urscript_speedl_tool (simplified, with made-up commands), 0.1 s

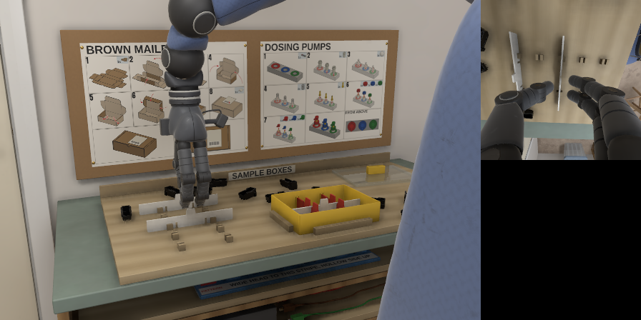R -106 280 835, 0 100 -2, 37 -2 -93, 25, tips 0 -25 176, 15 23 178, -15 23 178. Base. Camera 364, 0 25 97, 100 1 0

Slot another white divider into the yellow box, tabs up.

speedl(in_tool([0.010, -0.002, 0.060, 0.00, 0.00, 0.00]), a=5)
rq_move(226)
set_thumb([0.000, 0.000, 0.000])
set_index([0.000, 0.000, 0.000])
set_middle([0.000, 0.000, 0.000])
set_base([0.000, 0.000, 0.00])
